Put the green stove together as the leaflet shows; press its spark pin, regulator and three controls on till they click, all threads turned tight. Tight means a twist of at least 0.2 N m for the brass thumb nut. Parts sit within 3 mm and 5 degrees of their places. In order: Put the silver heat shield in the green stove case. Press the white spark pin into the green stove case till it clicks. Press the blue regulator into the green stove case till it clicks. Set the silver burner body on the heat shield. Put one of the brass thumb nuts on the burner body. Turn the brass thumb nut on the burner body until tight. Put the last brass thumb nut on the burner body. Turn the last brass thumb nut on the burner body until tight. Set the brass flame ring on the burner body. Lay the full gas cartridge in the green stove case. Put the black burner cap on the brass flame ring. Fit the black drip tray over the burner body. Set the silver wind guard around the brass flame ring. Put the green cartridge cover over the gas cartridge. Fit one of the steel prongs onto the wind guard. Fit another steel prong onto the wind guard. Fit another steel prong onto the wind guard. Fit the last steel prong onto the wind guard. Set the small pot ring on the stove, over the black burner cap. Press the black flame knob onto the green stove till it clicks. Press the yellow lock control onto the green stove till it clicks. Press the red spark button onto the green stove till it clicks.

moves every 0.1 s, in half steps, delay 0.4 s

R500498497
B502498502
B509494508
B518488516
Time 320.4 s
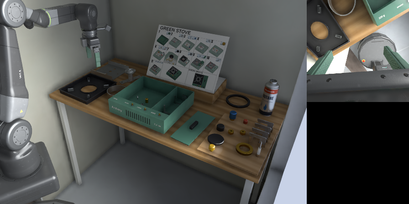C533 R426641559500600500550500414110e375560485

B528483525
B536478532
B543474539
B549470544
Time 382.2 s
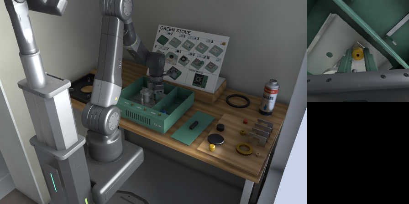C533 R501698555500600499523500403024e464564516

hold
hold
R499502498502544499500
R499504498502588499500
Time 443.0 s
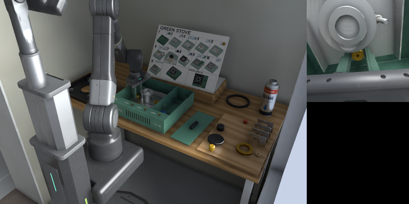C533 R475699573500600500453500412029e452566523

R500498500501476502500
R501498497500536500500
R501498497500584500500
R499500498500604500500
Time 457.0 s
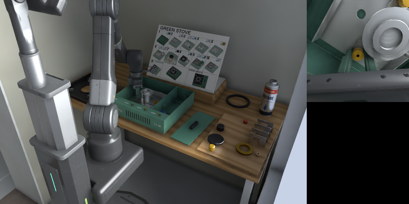C533 R475700573500600500502500400024e452566524

R499498498500610500500
R499498498500602500510
R499498498500568500505
R499498498500524500500
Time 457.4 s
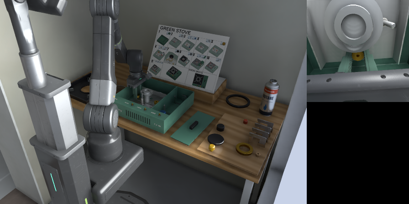C533 R475700573500600500429500429024e452566524

R499498498500464500500
R502498499500416500500
R502500499500396500500
R501500497500392500500
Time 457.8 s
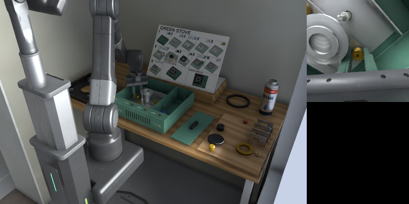C533 R475700573500600500402500481034e452566524

R499500498500390500500
R499498498501390502500
R499498498501390502500
R502498499500398500492
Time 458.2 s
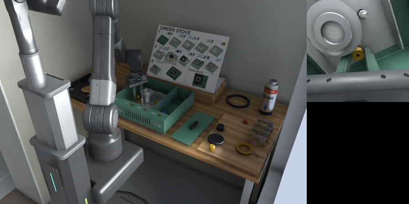C533 R475700573500600500429500430029e452566524

R502500499500432500500
R499500498500476500500
R499498498500536500500
R499498498500584500500
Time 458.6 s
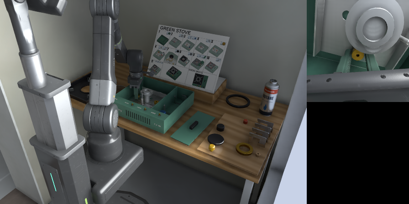C533 R475700573500600500501500400029e452566523

R499498498500606500500
R499498498500610500496
R499498498500610500500
R499498498500608500500
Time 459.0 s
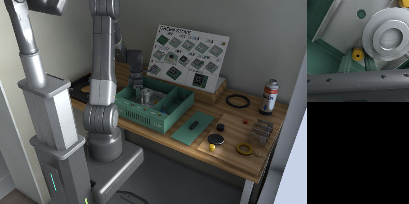C533 R475700573500600500502500400024e452566524

R499498498500608500500
R499498498500602500510
R499498498500570500505
R500498500500524500500
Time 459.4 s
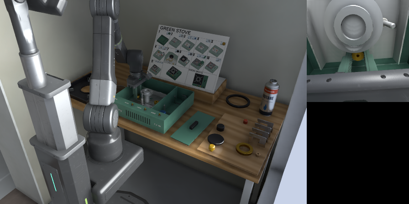C533 R475700572500600500429500429024e452566524

R500498500500464500500
R499498498500418500500
R501500497500396500500
R501500497500390500500
